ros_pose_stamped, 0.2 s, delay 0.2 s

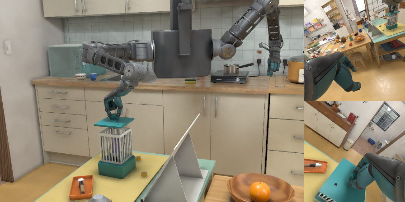R 512 -382 265, -1 0 -100, -44 -90 0, 7, tips 15 30 125, 16 59 126, 7 44 63, -10 42 56. L -17 546 332, -3 -17 -98, -99 17 0, 23, tips 15 -20 124, 15 -73 125, 7 -43 74, -10 -40 66. Base. Camera 1837 -311 644, -97 7 -23, 8 100 -3
right_pose: {position: {x: 0.5124, y: -0.3822, z: 0.2652}, orientation: {x: 0.974, y: -0.228, z: -0.004, w: 0.001}}
right_gripper: {position: 0.0070}
right_thumb: {thumb_x: 0.0153, thumb_y: 0.0295, thumb_z: 0.1247}
right_index: {index_x: 0.0156, index_y: 0.0589, index_z: 0.1260}
right_middle: {middle_x: 0.0066, middle_y: 0.0442, middle_z: 0.0634}
right_ring: {ring_x: -0.0100, ring_y: 0.0422, ring_z: 0.0562}
left_pose: {position: {x: -0.0167, y: 0.5460, z: 0.3319}, orientation: {x: 0.643, y: -0.761, z: 0.058, w: 0.065}}
left_gripper: {position: 0.0232}
left_thumb: {thumb_x: 0.0150, thumb_y: -0.0199, thumb_z: 0.1244}
left_index: {index_x: 0.0152, index_y: -0.0730, index_z: 0.1254}
left_middle: {middle_x: 0.0066, middle_y: -0.0434, middle_z: 0.0736}
left_ring: {ring_x: -0.0098, ring_y: -0.0404, ring_z: 0.0660}
base: {forward: 0.0000, left: 0.0000, turn_left: 0.000}

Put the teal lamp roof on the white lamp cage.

right_pose: {position: {x: 0.5139, y: -0.3800, z: 0.2614}, orientation: {x: 0.969, y: -0.248, z: -0.004, w: 0.003}}
right_gripper: {position: 0.0000}
right_thumb: {thumb_x: 0.0163, thumb_y: 0.0408, thumb_z: 0.1216}
right_index: {index_x: 0.0181, index_y: 0.0467, index_z: 0.1218}
right_middle: {middle_x: 0.0065, middle_y: 0.0441, middle_z: 0.0632}
right_ring: {ring_x: -0.0100, ring_y: 0.0418, ring_z: 0.0570}
left_pose: {position: {x: -0.0173, y: 0.5457, z: 0.3319}, orientation: {x: 0.643, y: -0.761, z: 0.058, w: 0.065}}
left_gripper: {position: 0.0234}
left_thumb: {thumb_x: 0.0146, thumb_y: -0.0198, thumb_z: 0.1244}
left_index: {index_x: 0.0151, index_y: -0.0731, index_z: 0.1248}
left_middle: {middle_x: 0.0066, middle_y: -0.0432, middle_z: 0.0732}
left_ring: {ring_x: -0.0104, ring_y: -0.0401, ring_z: 0.0657}
base: {forward: 0.0000, left: -0.0001, turn_left: 0.000}
